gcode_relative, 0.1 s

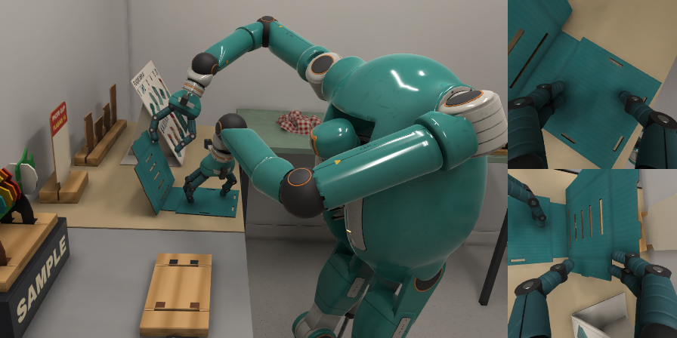R 441 -364 133, 50 17 -85, 83 -39 40, 51, tips 0 -36 146, 12 35 146, -12 30 145. L 361 -242 22, 8 -44 -90, -100 -7 -6, 79, tips 0 48 146, 12 -47 147, -12 -48 147. Base. Camera 714 786 528, -40 -84 -37, -91 40 7

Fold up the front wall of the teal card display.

T1 G91 G1 X-7.8 Y3.7 Z1.6 A-0.8 B-1.4 C0.0 S36.0
T2 G91 G1 X0.0 Y0.0 Z0.0 A0.0 B0.0 C0.0 S84.0
T2 M100 (middle) 0.0 -1.0 -0.1
